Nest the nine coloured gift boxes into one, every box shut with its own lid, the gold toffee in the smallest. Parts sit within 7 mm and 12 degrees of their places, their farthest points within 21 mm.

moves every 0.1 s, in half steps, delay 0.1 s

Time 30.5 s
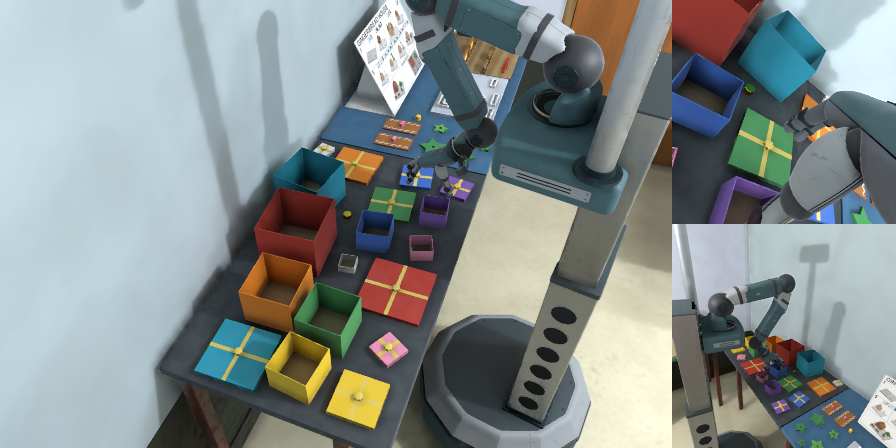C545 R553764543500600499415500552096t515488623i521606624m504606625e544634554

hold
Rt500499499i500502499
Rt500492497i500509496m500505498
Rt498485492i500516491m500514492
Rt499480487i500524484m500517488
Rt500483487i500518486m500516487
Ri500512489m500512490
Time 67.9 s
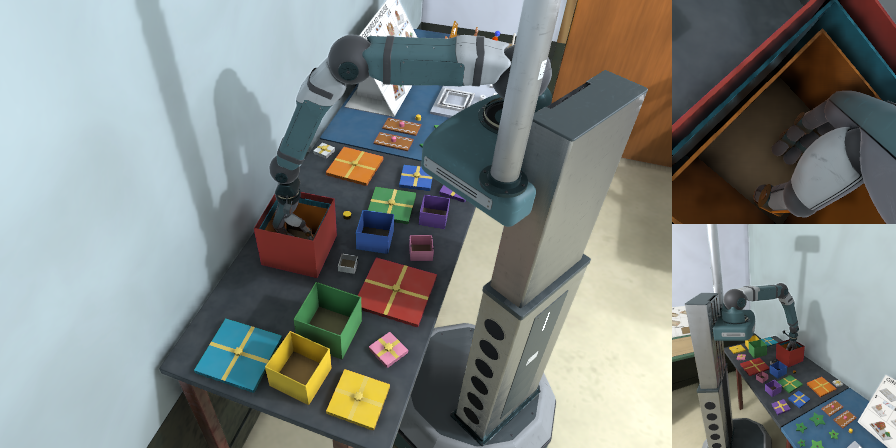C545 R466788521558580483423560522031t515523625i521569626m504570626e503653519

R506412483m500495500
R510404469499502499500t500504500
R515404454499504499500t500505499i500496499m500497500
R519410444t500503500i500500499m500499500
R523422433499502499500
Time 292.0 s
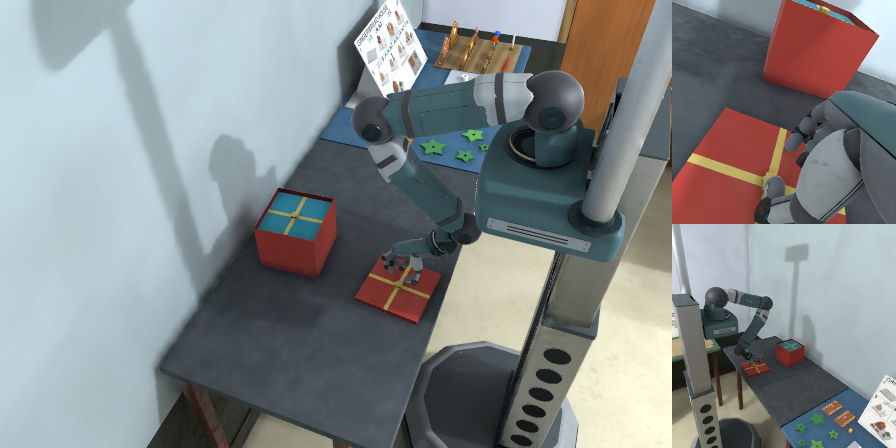C545 R529793486474593474421496561016t517525607i517569608m506543574e514677498

R500542500i500495500
R500526500t500501500i500495500
Rt500503500i501495500
Rt500503500i501495500
Rt499504500i500497500
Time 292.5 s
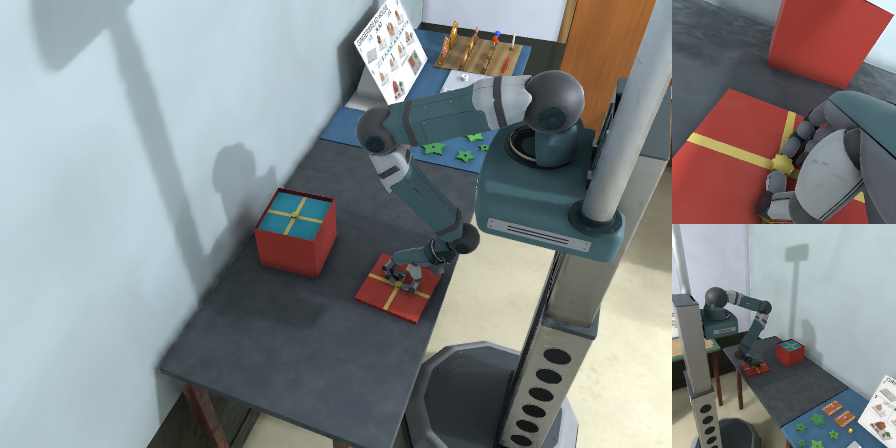C545 R529801486475593473421496561010t518528606i518562608m506543574e516683497

Ri500500499
Rt499500500i500498499
Rt500501499i501496498m500500498
Rt500502499i501494498m500500497
Rt500503499m500500497
Rt499503499m500500497
R500500500501498499500m500500497
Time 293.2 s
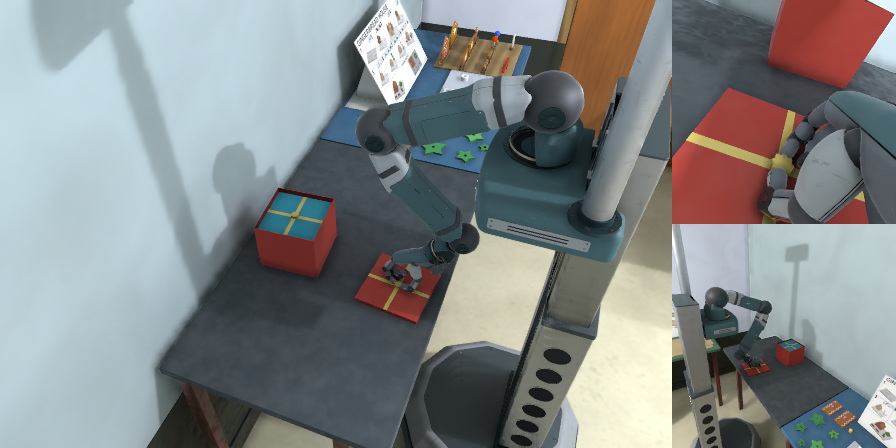C545 R529801486475593473421496561006t519531606i518561608m506543572e516683497

R500498500506492495500i501494498m500500497
R500494500512484492500m500500497
R500494500516480491500i501495498m500500497
R499496499516480491500t499500499i500496498m500500497
R499498499515480492500m500501498
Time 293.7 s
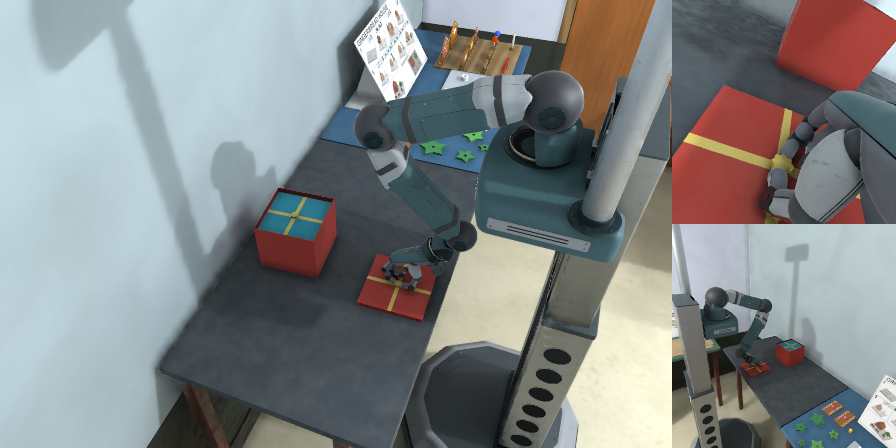C545 R529800486481596478415496553006t518531607i518561609m507543567e515680497

R499498499515480492500m500501500
R500498500509486495500t500501499m500501502
hold
R500500500500500500500
hold
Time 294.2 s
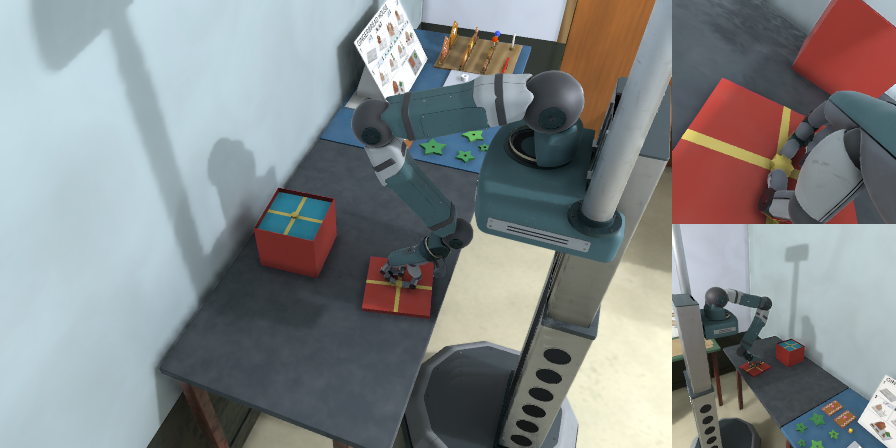C545 R529800487489598486409496541007t518530606i518560608m507544567e514677496

Ri500498499
R500498500t500501500i500499500
R500496500t500499500i500501500
Rt500496500i500503500
Rt500494501i500504499
Rt499496500
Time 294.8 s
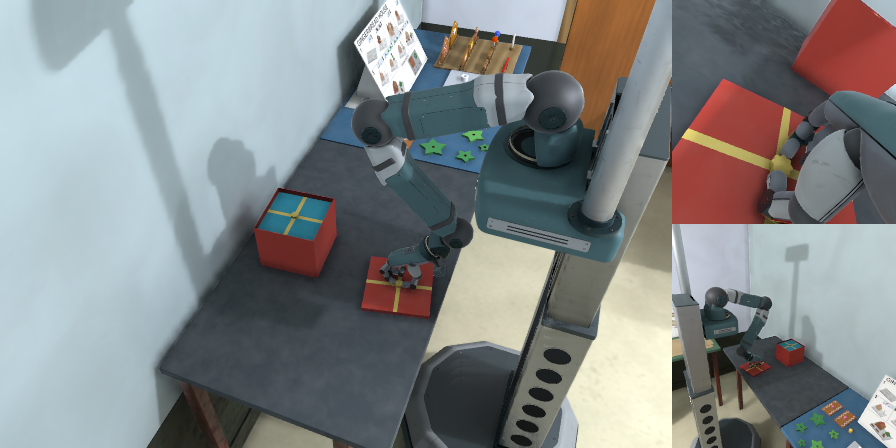C545 R529800486489598486409496541010t518528607i518562608m507544568e514677496

Rt499500500i499504500m500499502
Rt500506499i500495500m500499507
R499506501i500495500
R499510501t501505500
R501508501t500501500i501495500
